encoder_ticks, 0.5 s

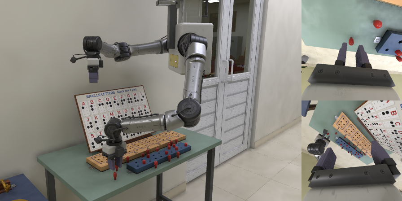R joints 81 -15 -73 56 72 -101 68, 540 177 396, 0 0 -100, 0 -100 0, 94. L joints 13 41 -21 82 43 -83 -45, 449 431 46, 0 0 -100, -82 -57 0, 26. Torso joints 509. Base. Camera 457 1499 581, -15 -96 -22, -99 15 1
2972,1879,1221,2686,2864,897,2820,94,2191,2511,1806,2984,2535,1106,1540,26,509,0,0,2048

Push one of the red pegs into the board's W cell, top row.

2972,1879,1221,2686,2863,898,2820,94,2192,2505,1802,2966,2529,1121,1533,26,509,0,0,2048
